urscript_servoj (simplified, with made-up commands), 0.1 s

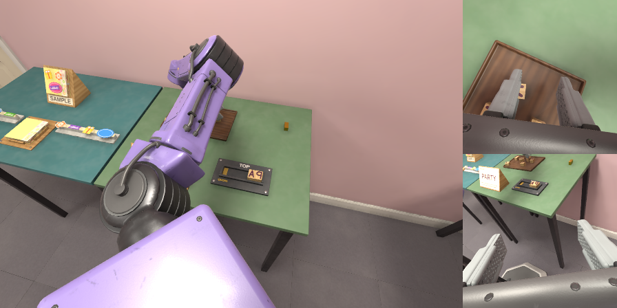R joints 141 115 46 140 109 77 -72, 335 -187 1110, 13 90 -43, 98 -17 -6, 94. L joints 108 32 -57 72 116 -96 74, 423 639 916, 48 -34 -81, -57 -82 1, 47. Torso joints 784. Base. Head 56 52. Camera 92 63 1493, 34 51 -79, 83 -56 0
right: servoj([2.4611, 2.0157, 0.7975, 2.4507, 1.8997, 1.3361, -1.2620])
right: rq_move(0)
left: servoj([1.8846, 0.5564, -0.9885, 1.2632, 2.0211, -1.6817, 1.2902])
left: rq_move(128)
set_torso([0.784])
set_base([0.000, 0.000, 0.0000])
set_head([0.9754, 0.9080])

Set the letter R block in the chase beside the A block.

right: servoj([2.4597, 2.0167, 0.7971, 2.4490, 1.8993, 1.3382, -1.2657])
left: servoj([1.7958, 0.6759, -0.9328, 1.0492, 2.0068, -1.6684, 1.3709])
set_head([0.9743, 0.9077])
